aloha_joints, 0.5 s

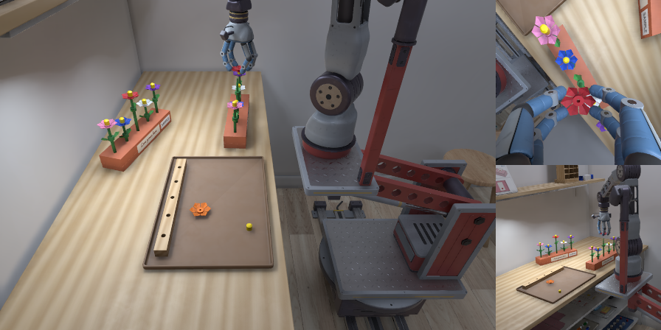R joints 34 -3 128 1 55 -1, 592 -194 230, 0 1 -100, 84 -54 0, 33, tips 18 -25 146, 18 25 147, -18 25 147, -18 -25 147. Torso joints 358. Base. Camera 576 927 658, -1 -80 -60, -100 1 1
[0.592, -0.047, 2.226, 0.009, 0.964, -0.025, 0.27, 0.018, -0.025, 0.146, 0.018, 0.025, 0.147, -0.018, 0.025, 0.147, -0.018, -0.025, 0.147, 0.358, 0.000, 0.000, 0.000]

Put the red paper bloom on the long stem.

[0.629, -0.018, 2.220, 0.000, 0.945, -0.052, 0.25, 0.018, -0.024, 0.146, 0.018, 0.024, 0.147, -0.018, 0.023, 0.147, -0.018, -0.023, 0.147, 0.358, 0.000, 0.000, 0.000]
